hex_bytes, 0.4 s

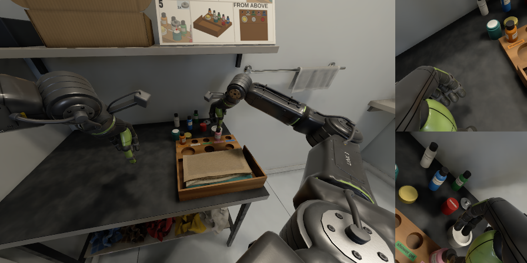R 87 327 528, 0 100 0, -34 0 94, 35, tips 15 22 125, 24 72 125, 7 72 125, -10 40 66, -21 39 60. L -192 284 285, 14 99 -10, 32 -14 -94, 46, tips 15 -16 124, 21 -77 125, 4 -78 125, -13 -78 122, -28 -80 109. Base. Head -33 35. Camera 445, 0 58 81, 100 0 0

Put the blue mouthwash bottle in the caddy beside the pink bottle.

956A878057EF7FA81BA2A8008008008008008008008008008008008008008008007FB7FC80180080080084C800800800800800800800800800800800800800800800800800800800800
